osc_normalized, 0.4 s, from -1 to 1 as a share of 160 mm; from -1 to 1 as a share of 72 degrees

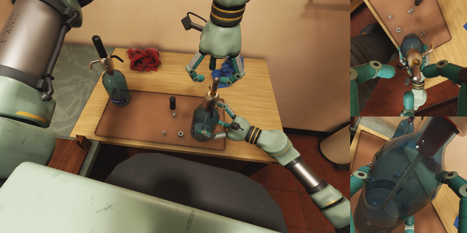R 463 -26 924, 35 92 -20, 94 -35 2, 106, tips 0 -72 145, 49 28 148, -47 29 147. L 438 3 1151, -1 0 -100, 100 10 -1, 47, tips 0 32 133, 27 -15 133, -27 -15 132. Base. Head 14 57. Camera 93 15 1471, 53 14 -84, 25 -97 0

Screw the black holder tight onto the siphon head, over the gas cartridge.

[-0.001, 0.003, 0.000, 0.000, 0.000, 0.000, -0.28, 0.000, 0.000, 0.000, 0.000, 0.000, 0.000, 0.000, 0.000, 0.000, -0.023, 0.442, -0.333, 0.005, -0.002, 0.088, 0.34, 0.000, 0.000, 0.000, 0.000, 0.000, 0.000, 0.000, 0.000, 0.000, 0.000, 0.000, 0.000, 0.000, 0.000]
